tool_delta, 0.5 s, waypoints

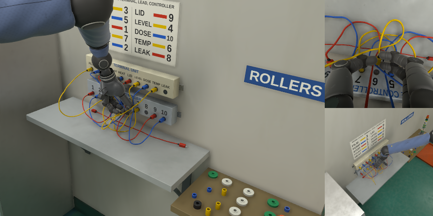R -147 613 1220, 25 94 24, -83 8 55, 4, tips 0 -15 159, 15 9 161, -15 13 161. Base. Camera 697, 2 43 90, 100 -5 0

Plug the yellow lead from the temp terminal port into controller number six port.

R493499498500500500496t500514491i500488493m500488493 B500500500
